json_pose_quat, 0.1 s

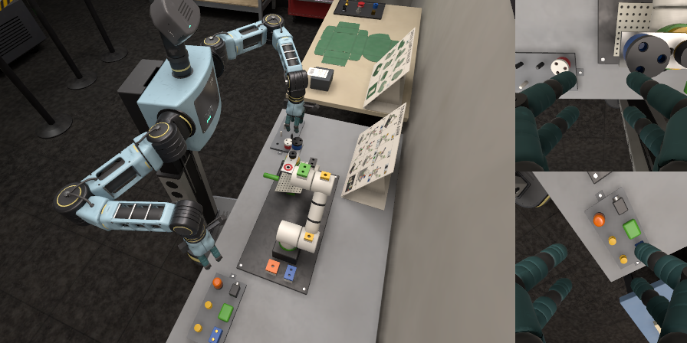R 220 -460 1075, 0 1 -100, 76 -64 0, 58, tips 18 -37 131, 19 37 131, -19 37 131, -19 -37 131. L 403 165 1027, 1 0 -100, -16 -99 0, 43, tips 19 30 131, 19 -29 131, -19 -30 131, -19 30 131. Base. Camera 486 -736 1896, -17 58 -80, 98 21 -6
{"right": {"position": [0.220, -0.460, 1.075], "rotation": [0.002, -0.907, -0.422, -0.003], "gripper": 0.058, "thumb": [0.018, -0.037, 0.131], "index": [0.019, 0.037, 0.131], "middle": [-0.019, 0.037, 0.131], "ring": [-0.019, -0.037, 0.131]}, "left": {"position": [0.403, 0.165, 1.027], "rotation": [0.001, 0.997, -0.080, 0.003], "gripper": 0.043, "thumb": [0.019, 0.030, 0.131], "index": [0.019, -0.029, 0.131], "middle": [-0.019, -0.030, 0.131], "ring": [-0.019, 0.030, 0.131]}, "base": [0.000, 0.000, 0.000]}

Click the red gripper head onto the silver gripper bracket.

{"right": {"position": [0.219, -0.460, 1.075], "rotation": [0.001, -0.907, -0.422, -0.002], "thumb": [0.018, -0.038, 0.131], "middle": [-0.019, 0.038, 0.131], "ring": [-0.019, -0.038, 0.131]}, "left": {"position": [0.383, 0.217, 0.999], "rotation": [-0.001, 0.997, -0.080, -0.001], "index": [0.019, -0.030, 0.131]}}
